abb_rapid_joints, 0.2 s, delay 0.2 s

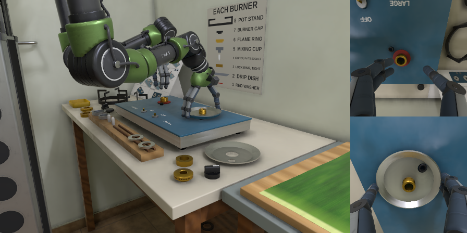R joints -32 2 99 -15 -64 -155, 488 1 898, 0 1 -100, -99 -16 0, 126, tips 0 -72 145, 12 72 146, -12 71 146. L joints -1 -2 114 -43 -110 -101, 431 288 958, 0 0 -100, -9 100 0, 61, tips 0 40 146, 12 -38 147, -12 -38 147. Torso joints 722. Base. Camera 54 -797 1131, 37 89 -27, 92 -39 -3
T_ROB_R: MoveAbsJ [-31.8,2.3,99.1,-15.4,-64.3,-155.4], vmax, fine, tool0;
T_ROB_R: g_MoveTo 126.1;
T_ROB_R: Set_thumb [0.0,-72.5,145.0];
T_ROB_R: Set_index [11.5,71.7,146.2];
T_ROB_R: Set_middle [-11.5,71.4,146.4];
T_ROB_L: MoveAbsJ [-0.5,-2.0,114.2,-42.9,-110.2,-100.7], vmax, fine, tool0;
T_ROB_L: g_MoveTo 60.6;
T_ROB_L: Set_thumb [0.0,39.6,145.6];
T_ROB_L: Set_index [11.5,-38.3,146.7];
T_ROB_L: Set_middle [-11.5,-37.9,146.6];
Set_torso [722.1];
Set_base [0.0,0.0,0.0];

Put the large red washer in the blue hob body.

T_ROB_R: MoveAbsJ [-31.7,2.4,98.8,-15.3,-64.2,-155.5], vmax, fine, tool0;
T_ROB_R: Set_thumb [0.0,-77.2,144.6];
T_ROB_R: Set_index [11.5,75.1,145.7];
T_ROB_R: Set_middle [-11.5,76.0,145.4];
T_ROB_L: g_MoveTo 60.8;
T_ROB_L: Set_thumb [0.0,39.9,145.6];
T_ROB_L: Set_index [11.5,-39.0,146.7];
T_ROB_L: Set_middle [-11.5,-37.5,146.7];
Set_base [0.1,-0.1,0.0];
